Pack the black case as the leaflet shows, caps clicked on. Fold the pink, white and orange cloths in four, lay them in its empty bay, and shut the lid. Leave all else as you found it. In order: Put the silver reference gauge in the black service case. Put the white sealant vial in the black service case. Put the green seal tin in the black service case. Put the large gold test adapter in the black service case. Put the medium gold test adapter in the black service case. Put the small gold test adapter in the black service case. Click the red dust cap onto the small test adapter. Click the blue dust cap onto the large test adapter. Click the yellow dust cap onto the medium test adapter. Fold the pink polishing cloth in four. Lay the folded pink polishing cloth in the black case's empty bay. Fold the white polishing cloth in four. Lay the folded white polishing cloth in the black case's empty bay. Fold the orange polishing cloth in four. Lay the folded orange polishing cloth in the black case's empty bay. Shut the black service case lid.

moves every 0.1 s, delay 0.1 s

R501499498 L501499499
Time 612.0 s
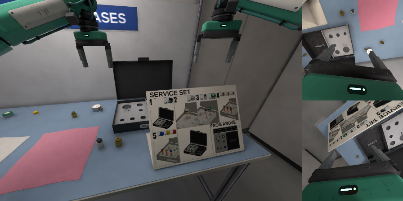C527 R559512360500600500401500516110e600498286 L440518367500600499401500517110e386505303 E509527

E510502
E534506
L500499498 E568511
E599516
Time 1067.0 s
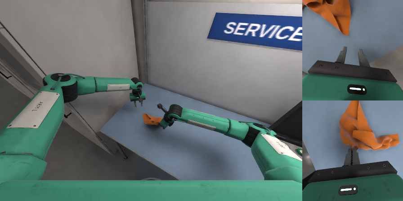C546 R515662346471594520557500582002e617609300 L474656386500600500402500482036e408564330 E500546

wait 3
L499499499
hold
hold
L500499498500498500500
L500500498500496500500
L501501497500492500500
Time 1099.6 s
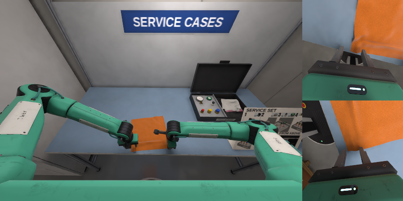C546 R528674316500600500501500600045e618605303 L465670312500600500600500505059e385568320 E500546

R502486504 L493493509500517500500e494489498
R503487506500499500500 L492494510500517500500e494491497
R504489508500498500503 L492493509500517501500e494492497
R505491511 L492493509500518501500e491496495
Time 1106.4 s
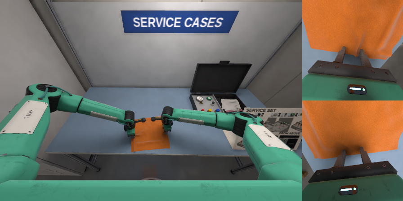C546 R524680345500600500485500599044e608603311 L465681336500600500515500401043e390572322 E500546

hold
L499502499
hold
R500502499500500500494 L499502499501500500494
hold
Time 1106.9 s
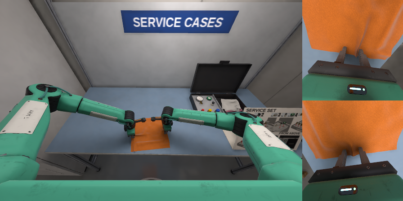C546 R524680345500600500485500599039e608603311 L465681336500600500514500401039e390572322 E500546

hold
L500503499500500500500
R500501499500500500494 L499503499500500500494
R500502499
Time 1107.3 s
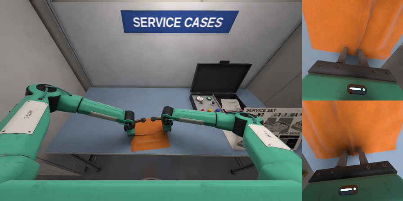C546 R524680345500600500485500599027e608603311 L465681336500600500514500401027e390572322 E500546

L499502499
hold
R500502499500500500495 L499503500500500500495
hold
hold
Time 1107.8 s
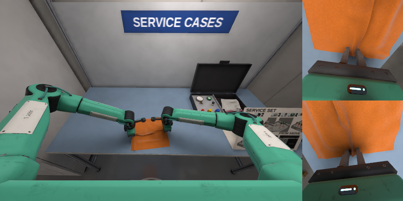C546 R524680345500600500485500599022e608603311 L465681336500600500514500401022e390572322 E500546

L499502499
R500502499500501500494 L499503499501500500494
hold
hold
hold
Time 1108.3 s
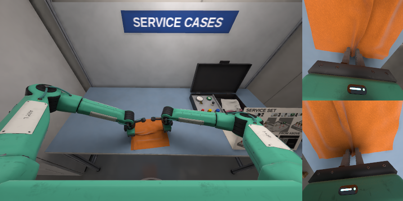C546 R524680345500600500486500599016e608603311 L465681336500600500514500401016e390572322 E500546

R501503499500500500494 L499502499500500500494
hold
R501502499 L500503499
hold
R500502499500500500496 L499503499500500500497
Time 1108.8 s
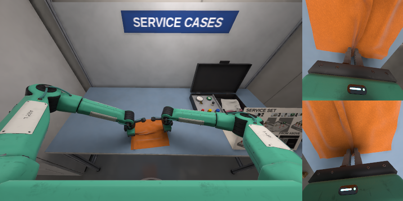C546 R524680345500600500486500599011e608603311 L465681336500600500514500401010e390572322 E500546

hold
L499502499500500500503
hold
L500503499500500500495
hold
